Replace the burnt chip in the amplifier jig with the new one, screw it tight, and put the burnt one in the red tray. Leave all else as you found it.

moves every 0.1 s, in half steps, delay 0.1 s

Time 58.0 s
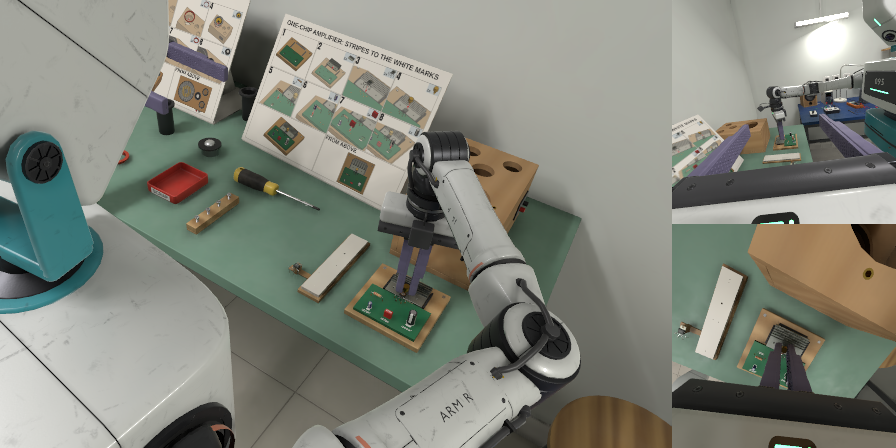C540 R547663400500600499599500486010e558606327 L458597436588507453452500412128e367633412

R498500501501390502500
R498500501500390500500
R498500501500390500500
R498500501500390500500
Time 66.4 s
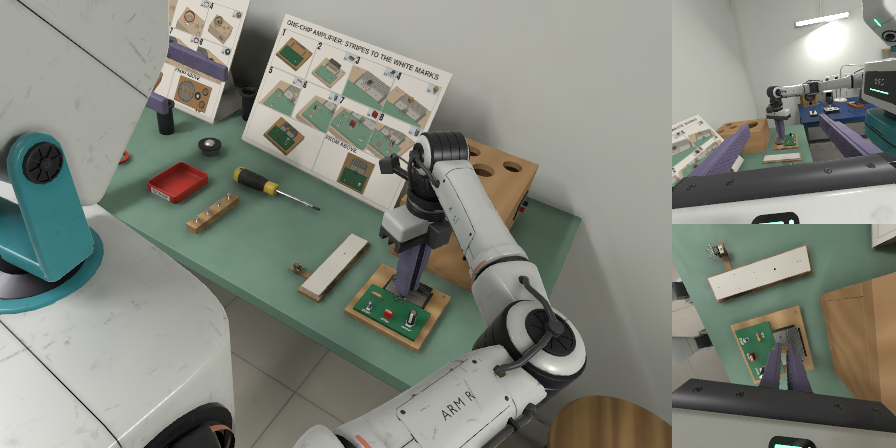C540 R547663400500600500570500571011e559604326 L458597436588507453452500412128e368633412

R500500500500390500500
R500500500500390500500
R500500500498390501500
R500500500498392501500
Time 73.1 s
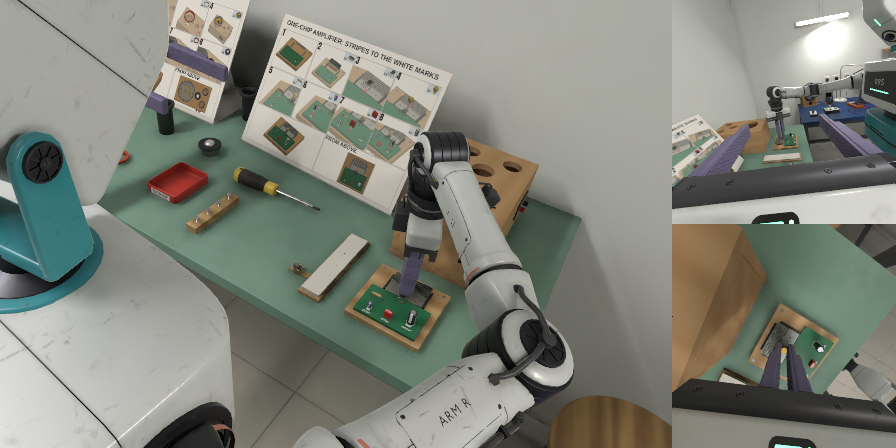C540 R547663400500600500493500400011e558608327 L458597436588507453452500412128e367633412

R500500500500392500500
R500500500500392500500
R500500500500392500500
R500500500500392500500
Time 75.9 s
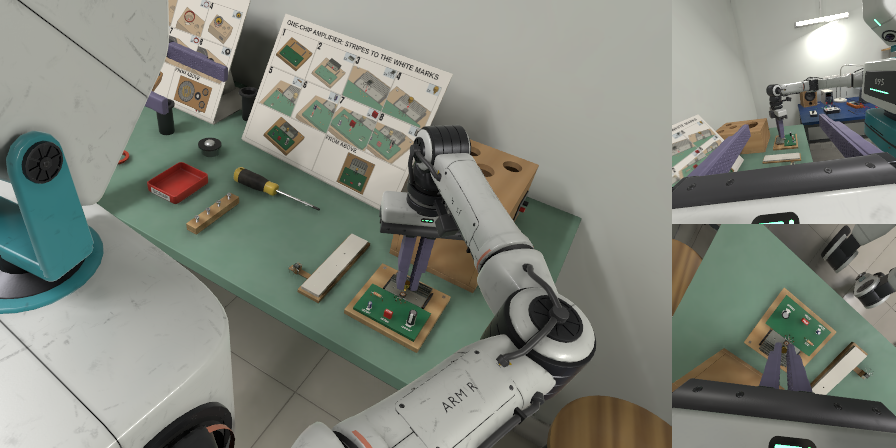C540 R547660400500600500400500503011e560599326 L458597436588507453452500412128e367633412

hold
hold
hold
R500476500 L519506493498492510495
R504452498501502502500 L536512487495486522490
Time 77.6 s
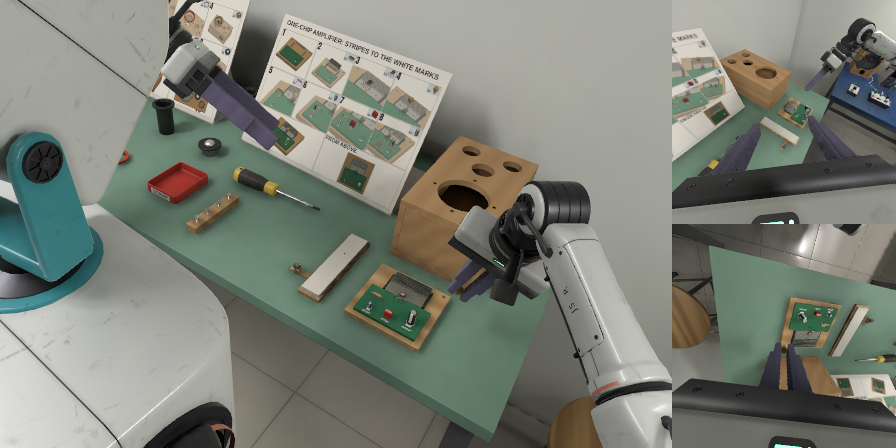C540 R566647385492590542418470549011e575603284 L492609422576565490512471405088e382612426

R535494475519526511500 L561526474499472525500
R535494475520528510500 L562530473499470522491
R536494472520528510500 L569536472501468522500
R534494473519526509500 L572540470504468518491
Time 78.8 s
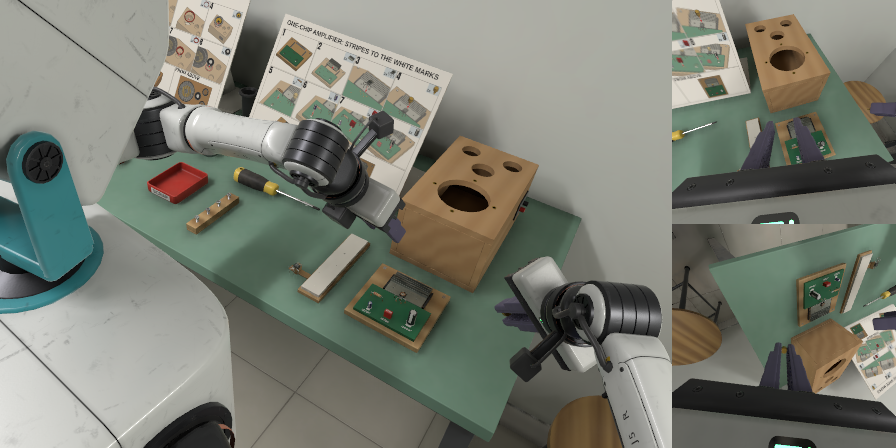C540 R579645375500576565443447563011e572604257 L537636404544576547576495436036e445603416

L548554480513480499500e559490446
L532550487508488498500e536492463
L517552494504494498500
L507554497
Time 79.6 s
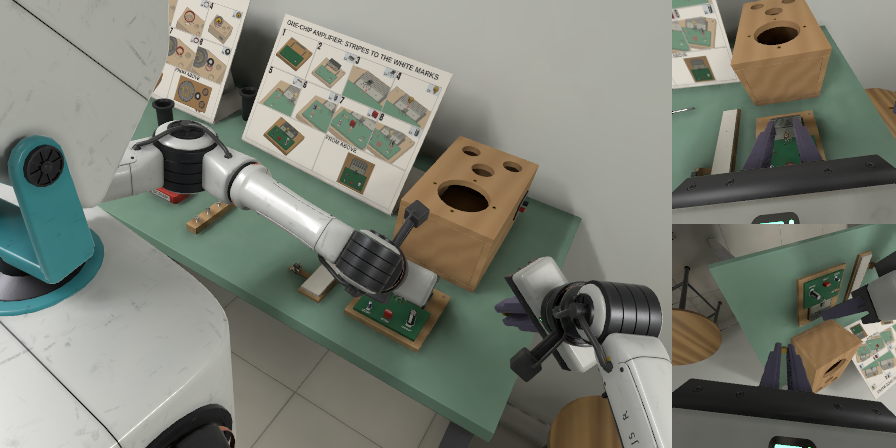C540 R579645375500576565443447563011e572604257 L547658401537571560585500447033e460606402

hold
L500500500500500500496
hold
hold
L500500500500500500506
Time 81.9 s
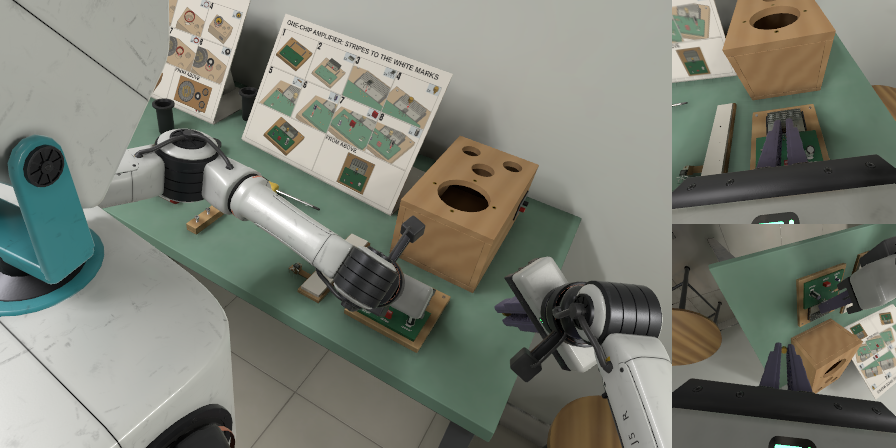C540 R579645375500576565443447563011e572604257 L547663400537571560585500447009e460609401

L500484500
L500468500
L496454502
L480440514
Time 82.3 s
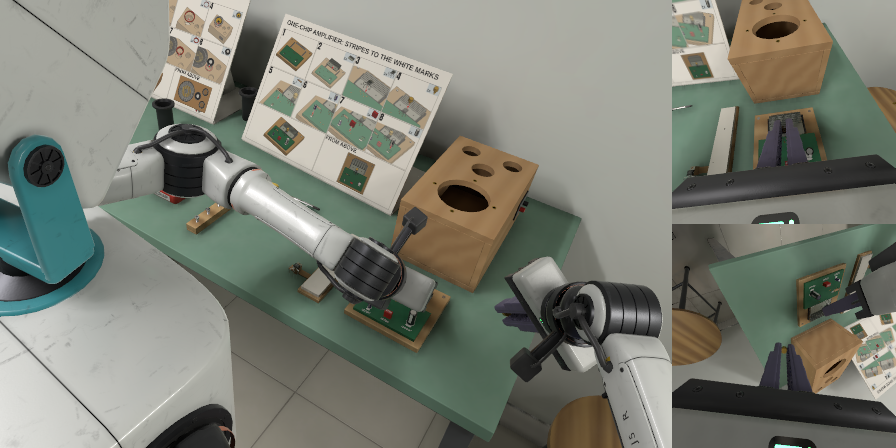C540 R579645375500576565443447563011e572604257 L547658400537571560585500447009e460607402

L458434529500498500500
L435446544
L420464555500496500500
L414478561500494500500e426466559
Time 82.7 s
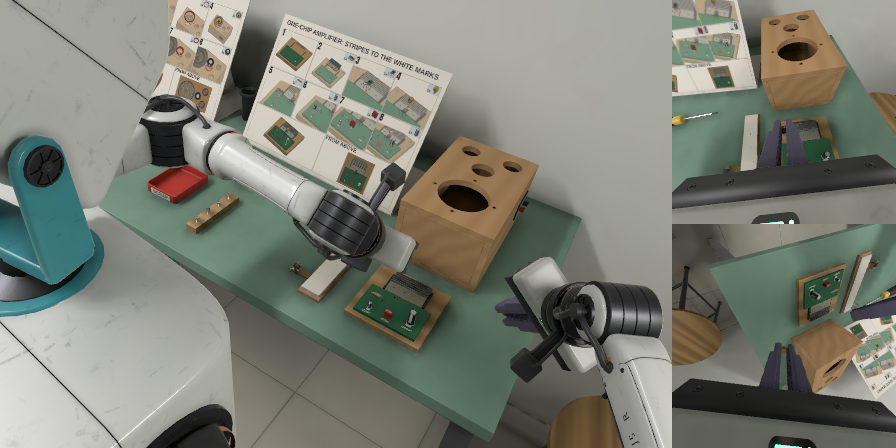C540 R579645375500576565443447563011e572604257 L536645407537570560585500448009e453601410

L411486560e417462554
L409492560499496503500
L407500561499494503500
L407500561
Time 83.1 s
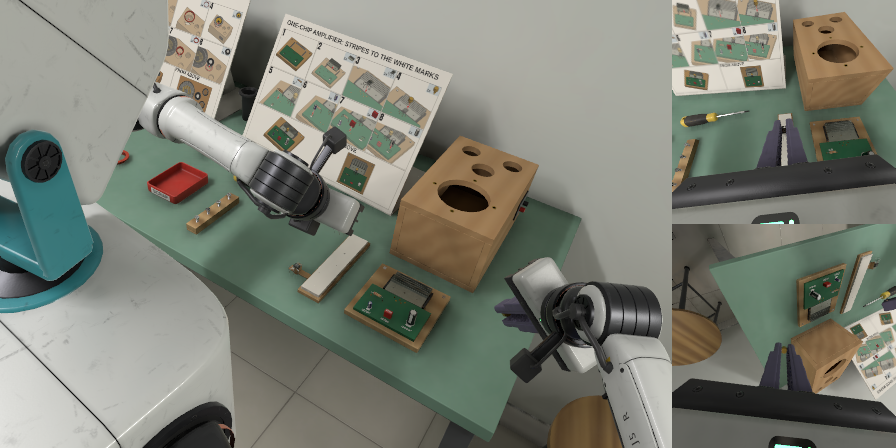C540 R579645375500576565443447563011e572604257 L517642420536570561587499450009e435595422

L407500561501496502500
L409500560501494502500
L411502560
L409502560498496501500e390498505
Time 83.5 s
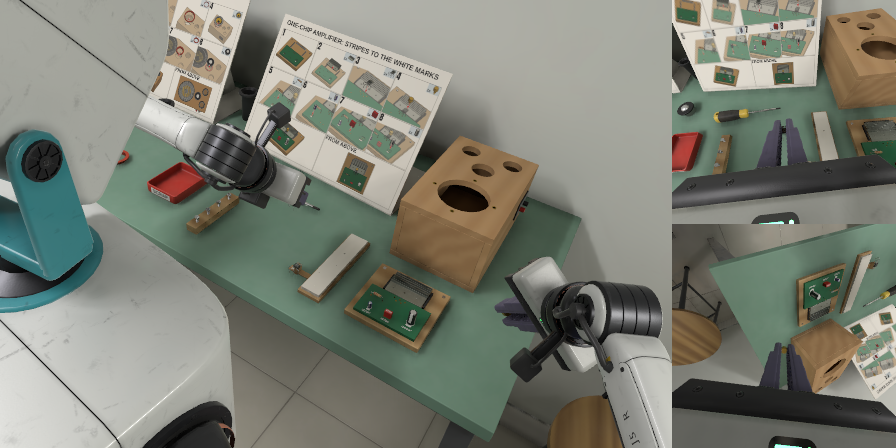C540 R579645375500576565443447563011e572604257 L497642433533570563588500453009e412596429

Re501504502 L409500560498496501500e385494499
L409500560500496500500
L411502560500496500500
L409502560498494501500
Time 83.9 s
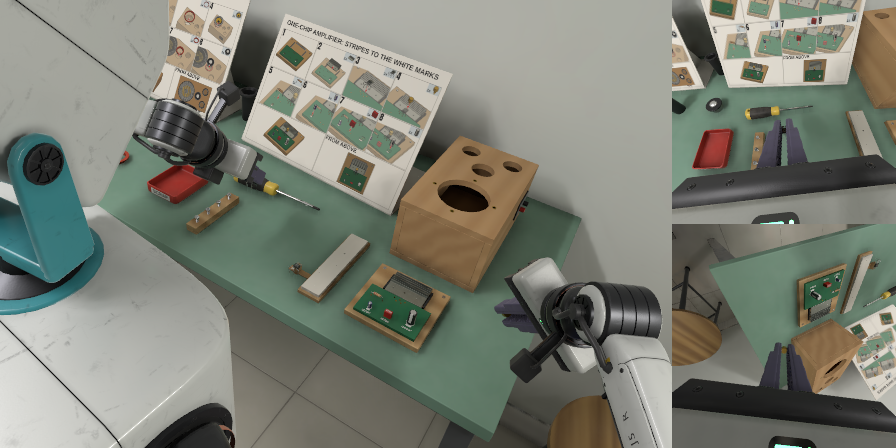C540 R579645375500576565443447563011e572604257 L474642448532571563590500456009e381596427

L409504560497494504500
L411510560495496504500
L411514560491496504500
L411522560486496507500
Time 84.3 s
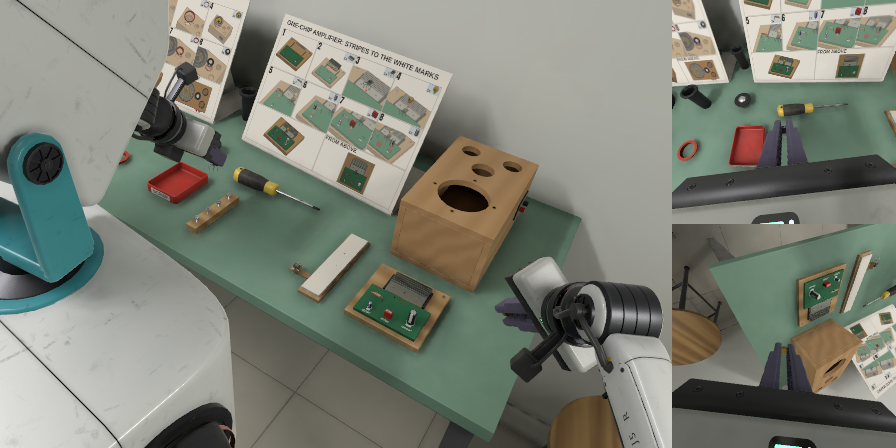C540 R579645375500576565443447563011e572604257 L455644461528574561591500459009e361597418

L415530555482496509500
L431540546482498509500
L449548533486498507500
L473554517
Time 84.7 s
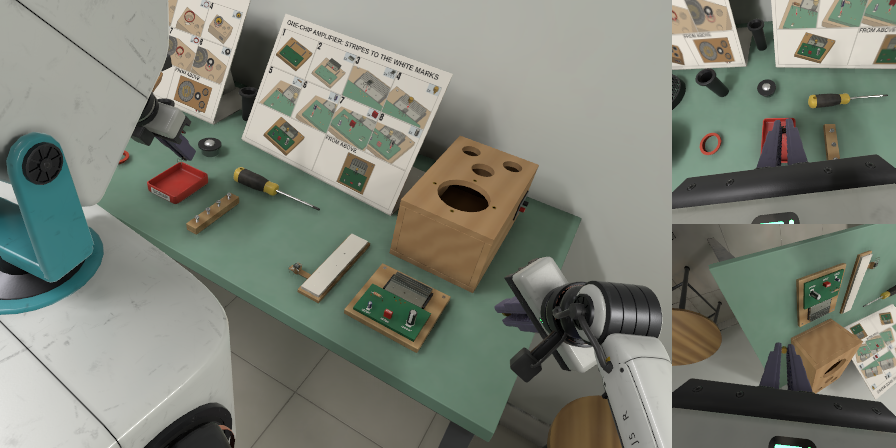C540 R579645375500576565443447563011e572604257 L439653471522583551592500460009e353598413

L491552504
L498532501
hold
hold
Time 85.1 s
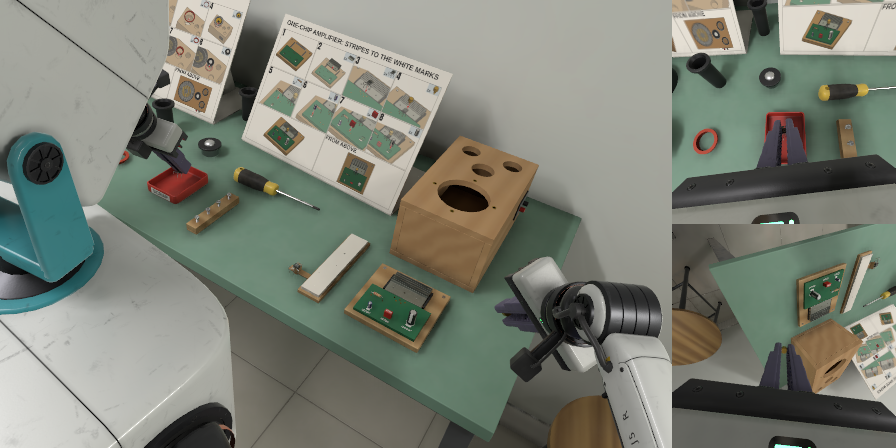C540 R579645375500576565443447563011e572604257 L438660472522583551592500461009e353599412

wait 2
L500516500
L500530500
L500530500
L500522500500500500521
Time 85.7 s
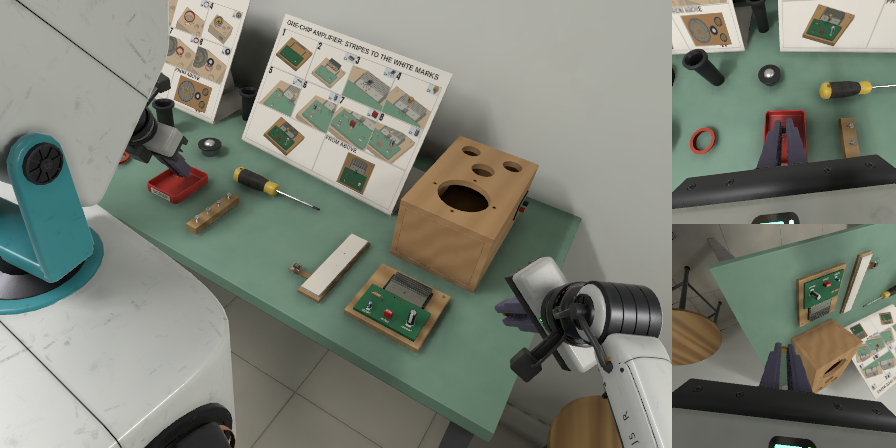C540 R579645375500576565443447563011e572604257 L438664472522583551592500461009e353600413

L500512500
hold
hold
hold
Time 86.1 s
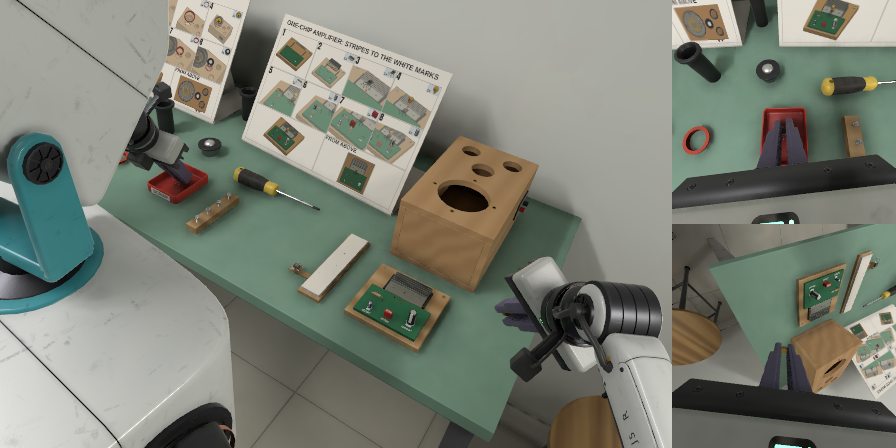C540 R579645375500576565443447563011e572604257 L438666472522583551592500461010e353601413

hold
hold
hold
L500474500
L502446499
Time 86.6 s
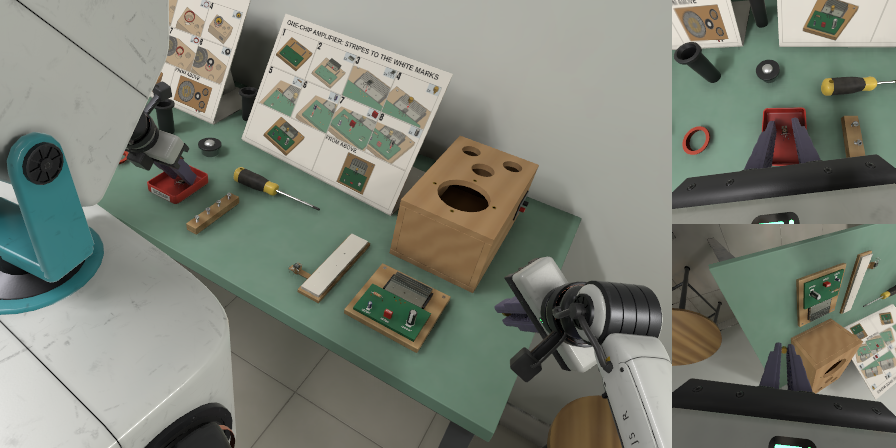C540 R579645375500576565443447563011e572604257 L438666472522583551592500461030e353601413

L513424490502502499500
L527418476504502498500e508482507
L546434456505502497500e519484517
L563454442509504496500e534492526
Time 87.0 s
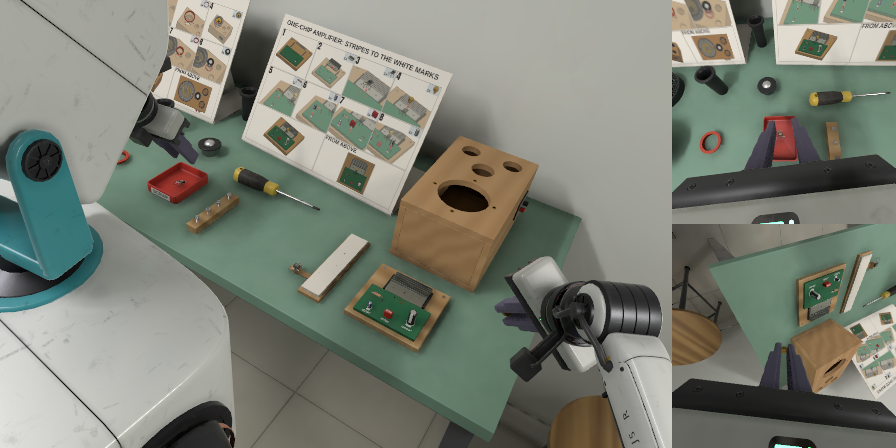C540 R579644375500576565443447563011e572604257 L442649469523582553592500460030e353598413

L573472435509506496500e547496529
L577480433505506497500e558494534
L576486431504506498500e571490537
L578492430
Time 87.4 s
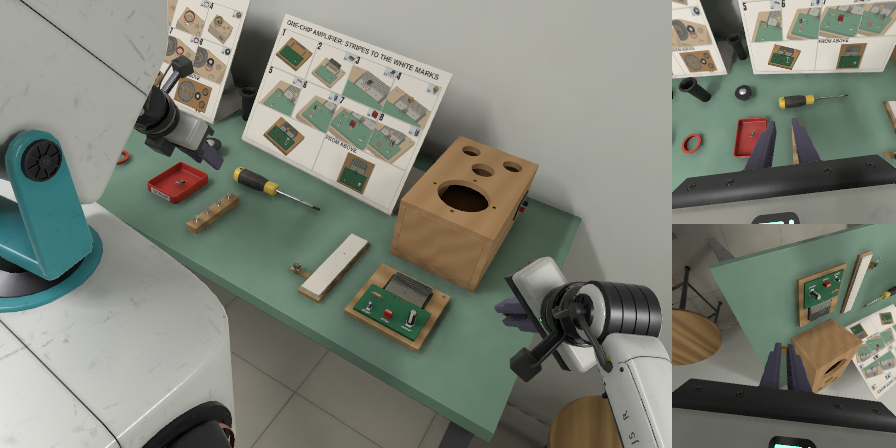C540 R579645375500576565443447563011e572604257 L458643454527578556590500456030e363596420

L578496430502504499500
L577502428502506499500
L577504428502506499500
L578506430501506497500
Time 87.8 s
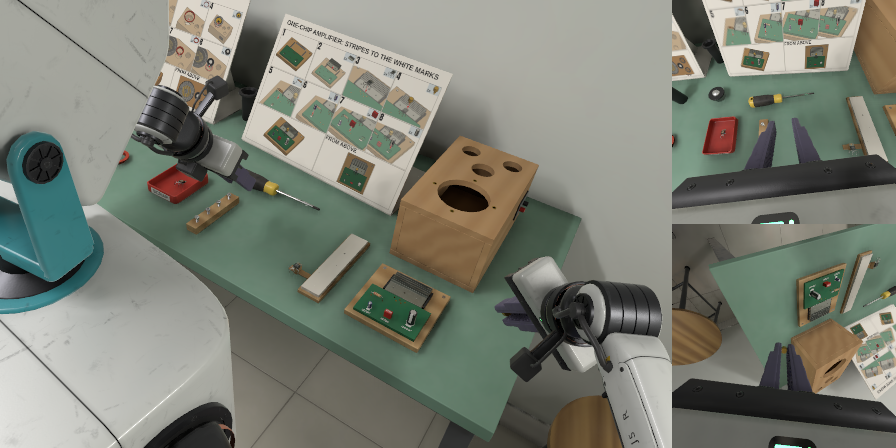C540 R579645375500576565443447563011e572604258 L475642438530577556588500453030e382595427

L578510430503506496500e602496510
L576514431505506497505e607502503
Re500502500 L572522433507506497500e606510494
L566532438508506494500
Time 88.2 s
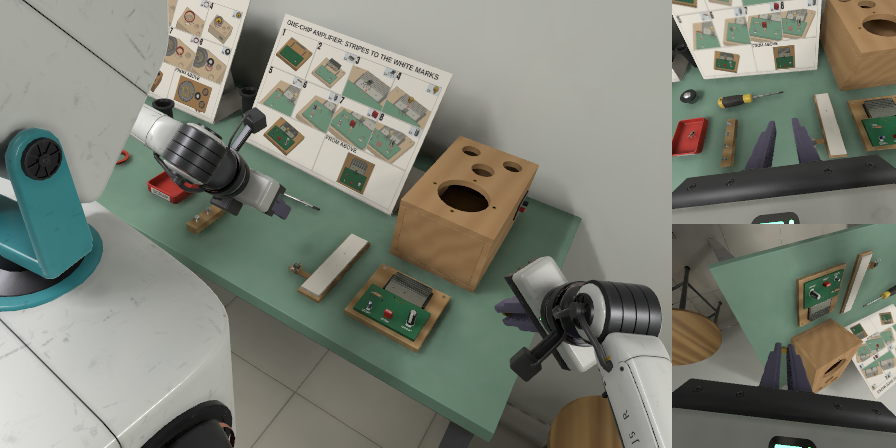C540 R579645375500576565443447563011e572603257 L492645423534575558586500449030e406596430

L551538454506504495497
L532542469505502496500
L515548484
L506546495
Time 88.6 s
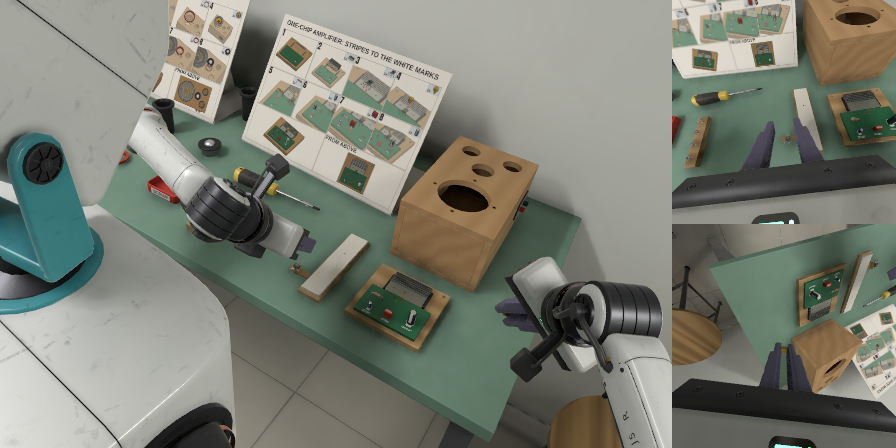C540 R579645375500576565443447563011e572604258 L502655414537570560585500447032e424602426

L502528499
L500510500
hold
hold
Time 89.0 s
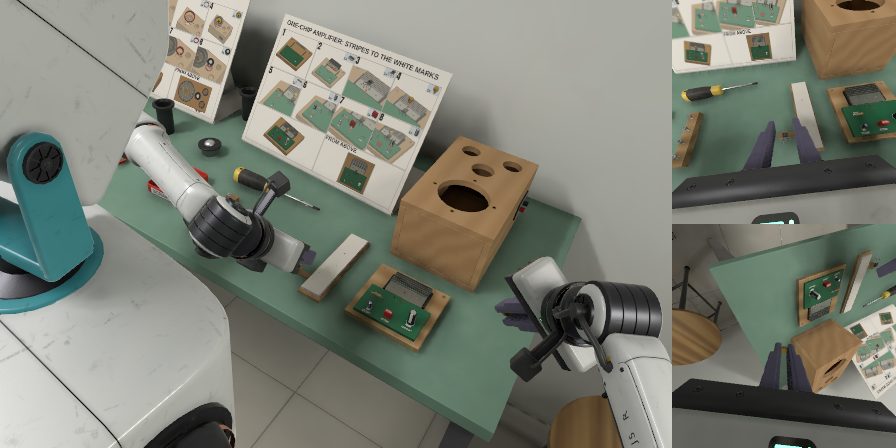C540 R579645375500576565443447563011e572604258 L502659414537571560585500447032e424605426

hold
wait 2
L498512501500500500491
L498524501500500500488
L498524501
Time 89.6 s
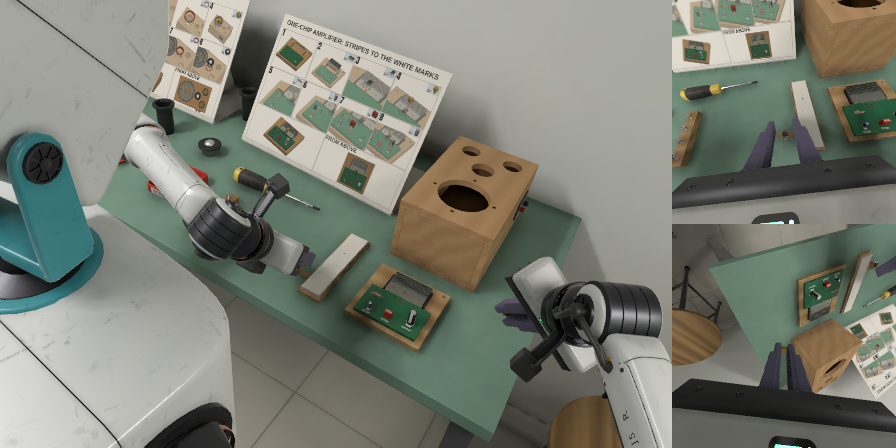C540 R579645375500576565443447563011e572604257 L502662414537571560585500447032e423606426

L499516498
L499508498
L500504500
hold
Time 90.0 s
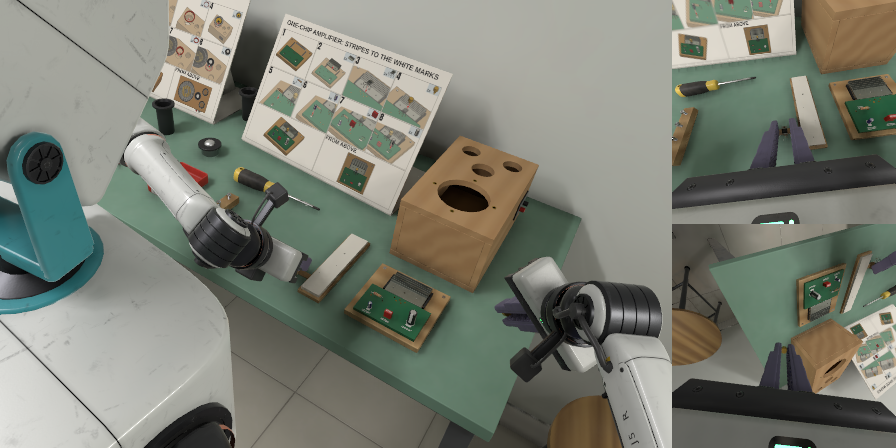C540 R579645375500576565443447563011e572604257 L502664414538571560585500447020e423607426

L498500501500500500480
hold
L500500500
hold
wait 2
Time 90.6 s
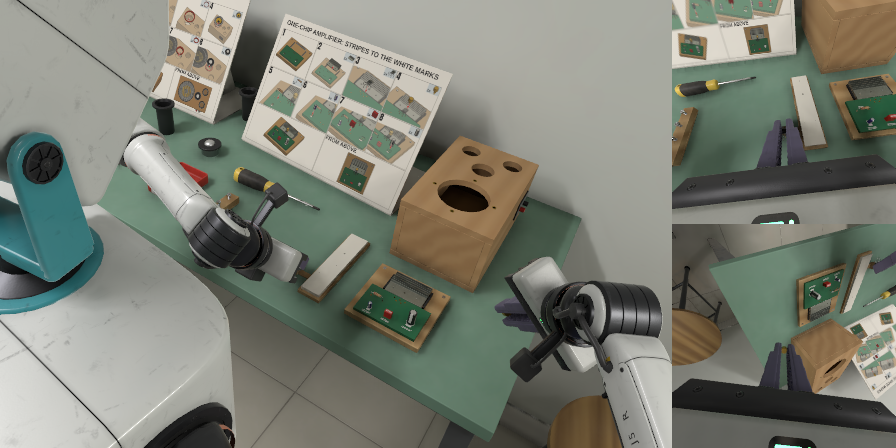C540 R579645375500576565443447563011e572604257 L502664414538571560585500447009e423607426

L500488500
L502474499
L510454498
L523444493e522466496
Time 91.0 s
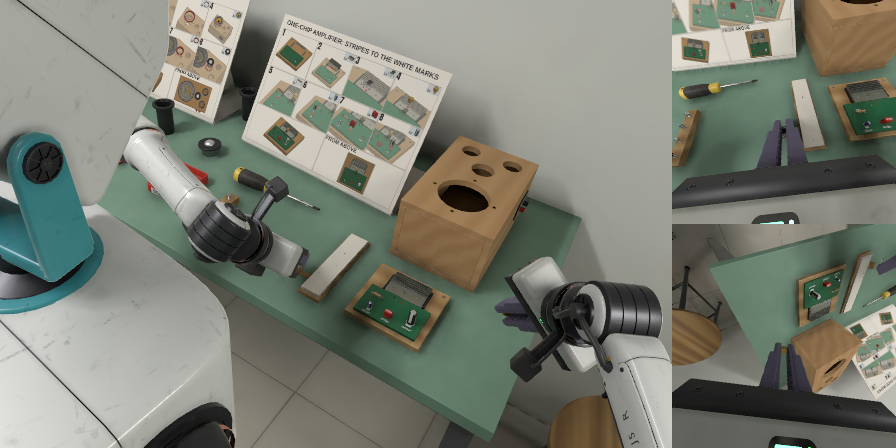C540 R579645375500576565443447563011e572604257 L502658414538571560585500447009e424605426

L554458483e552470484
L585482473
L601496470
L603498469
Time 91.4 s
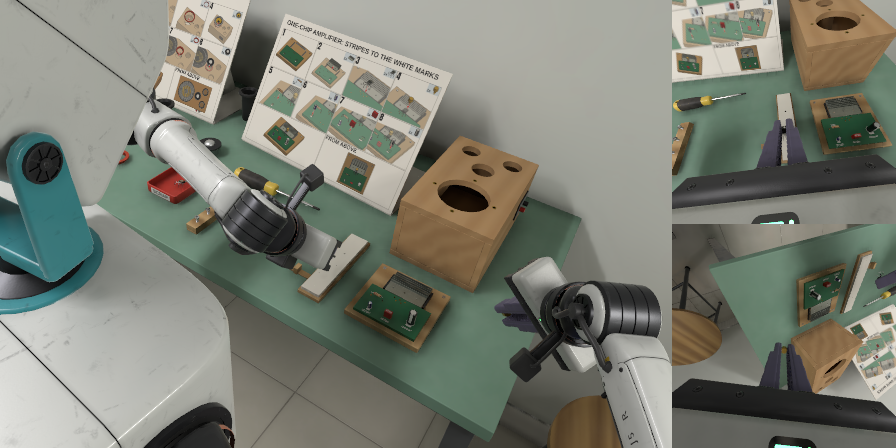C540 R579645375500576565443447563011e572604258 L516653410537571560585500448009e434601422

L602500468
L600502468
L591504473
L578508477
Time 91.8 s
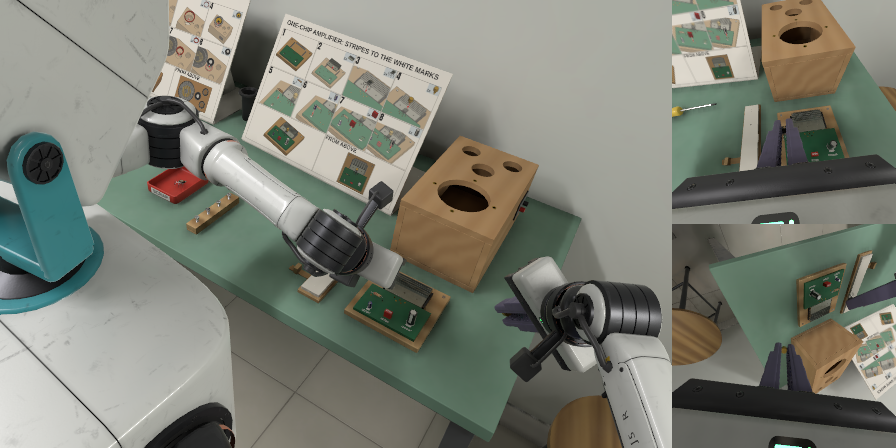C540 R579645375500576565443447563011e572604258 L540653403536571560585501448009e455602408

L552516484
L529524491
L511530499
L503532501
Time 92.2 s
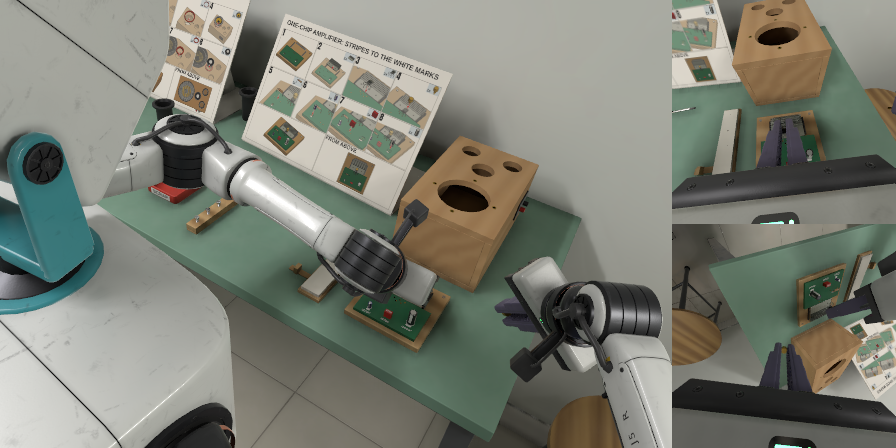C540 R579645375500576565443447563011e572604258 L547658400537571560585500447009e460604402

L500522500
hold
hold
hold
hold
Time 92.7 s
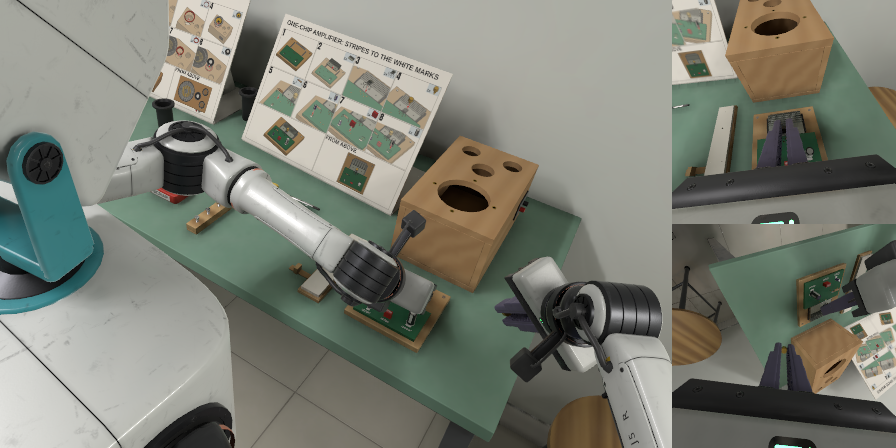C540 R579645375500576565443447563011e572604257 L547661400538571560585500447009e460606402

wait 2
L500502500
L500506500
L499508498
L499508498
L500506500
